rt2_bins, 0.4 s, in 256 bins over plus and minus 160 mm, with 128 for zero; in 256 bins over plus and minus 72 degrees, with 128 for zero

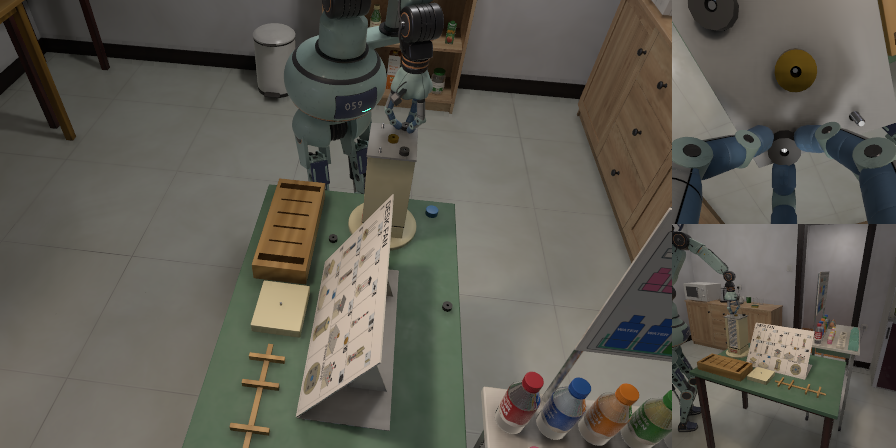R 450 -60 313, 1 -1 -100, -100 -7 -1, 18, tips 0 -17 146, 15 8 146, -15 9 146. Base. Camera 1316 -690 1041, -62 32 -72, 44 90 3

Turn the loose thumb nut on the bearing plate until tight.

0 128 127 128 127 129 188 198 128 117 130 138 133 131 119 134 130 128 128 128
